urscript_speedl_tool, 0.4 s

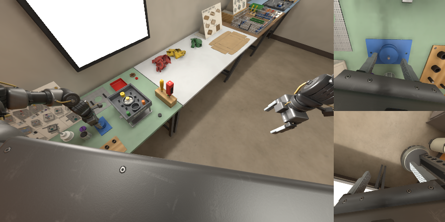R 489 468 234, 0 100 0, -21 0 -98, 110. L -485 722 336, 0 100 -1, 56 -1 -83, 66. Base. Camera 1595, 0 86 52, 100 0 0

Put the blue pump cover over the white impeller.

speedl(in_tool([0.000, 0.000, 0.000, 0.00, 0.00, 0.00]), a=5) # right
rq_move(0) # right
speedl(in_tool([0.001, -0.003, 0.046, 0.00, 0.00, 0.00]), a=5) # left
rq_move(103) # left
set_base([0.000, 0.000, 0.000])
